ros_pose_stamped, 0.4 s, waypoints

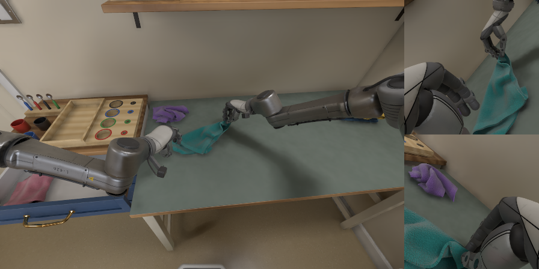R 742 -119 856, 8 24 -97, 83 53 20, 1, tips 18 47 131, 18 64 135, 6 64 135, -11 55 130. L 532 107 913, 35 -8 -93, -84 42 -35, 37, tips 14 -24 134, 25 -77 136, 7 -77 135, -12 -78 131. Base. Head 0 46. Camera 137 0 1392, 69 0 -72, 0 -100 0
right_pose: {position: {x: 0.7416, y: -0.1186, z: 0.8559}, orientation: {x: -0.471, y: -0.873, z: -0.125, w: 0.021}}
right_gripper: {position: 0.0005}
right_thumb: {thumb_x: 0.0183, thumb_y: 0.0472, thumb_z: 0.1312}
right_index: {index_x: 0.0178, index_y: 0.0641, index_z: 0.1350}
right_middle: {middle_x: 0.0062, middle_y: 0.0638, middle_z: 0.1352}
right_ring: {ring_x: -0.0112, ring_y: 0.0547, ring_z: 0.1304}
left_pose: {position: {x: 0.5323, y: 0.1066, z: 0.9134}, orientation: {x: -0.524, y: 0.832, z: -0.130, w: 0.128}}
left_gripper: {position: 0.0365}
left_thumb: {thumb_x: 0.0142, thumb_y: -0.0241, thumb_z: 0.1341}
left_index: {index_x: 0.0249, index_y: -0.0767, index_z: 0.1356}
left_middle: {middle_x: 0.0066, middle_y: -0.0769, middle_z: 0.1354}
left_ring: {ring_x: -0.0116, ring_y: -0.0779, ring_z: 0.1314}
base: {forward: 0.0000, left: 0.0000, turn_left: 0.000}
head: {pan: 0.001, tilt: 0.801}

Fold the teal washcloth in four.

right_pose: {position: {x: 0.7418, y: -0.1187, z: 0.8561}, orientation: {x: -0.471, y: -0.873, z: -0.125, w: 0.022}}
right_gripper: {position: 0.0000}
right_thumb: {thumb_x: 0.0212, thumb_y: 0.0750, thumb_z: 0.1161}
right_index: {index_x: 0.0213, index_y: 0.0422, index_z: 0.1258}
right_middle: {middle_x: 0.0062, middle_y: 0.0516, middle_z: 0.1294}
right_ring: {ring_x: -0.0112, ring_y: 0.0549, ring_z: 0.1305}
left_pose: {position: {x: 0.5544, y: 0.0577, z: 0.8855}, orientation: {x: -0.595, y: 0.774, z: -0.153, w: 0.150}}
left_gripper: {position: 0.0367}
left_thumb: {thumb_x: 0.0141, thumb_y: -0.0243, thumb_z: 0.1340}
left_index: {index_x: 0.0249, index_y: -0.0772, index_z: 0.1357}
left_middle: {middle_x: 0.0067, middle_y: -0.0774, middle_z: 0.1354}
left_ring: {ring_x: -0.0116, ring_y: -0.0779, ring_z: 0.1315}
